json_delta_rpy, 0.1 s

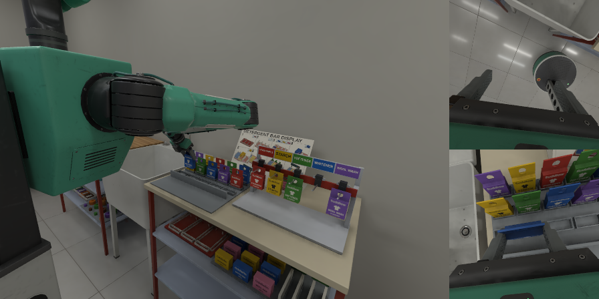R 605 -45 139, 56 -13 -82, -24 -97 0, 62. L 401 502 375, 0 0 -100, 0 -100 0, 110. Base. Camera -276 -592 481, 89 35 -28, 38 -92 6

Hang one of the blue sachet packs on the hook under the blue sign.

{"right": {"position": {"x": -9.1, "y": -22.3, "z": 0.0}, "grip": 0.55}}
